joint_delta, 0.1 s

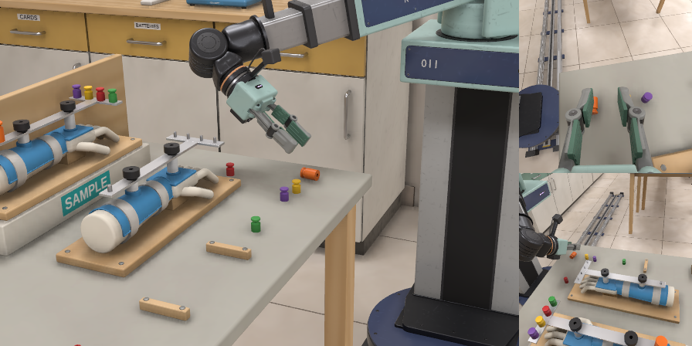R joints 44 79 62 62 45 -110 58, 491 -218 66, 13 80 -58, 99 -16 1, 32. Torso joints 615. Camera 1678 291 516, -84 -41 -37, -43 90 -2

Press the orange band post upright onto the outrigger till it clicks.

R507473494494490492467500
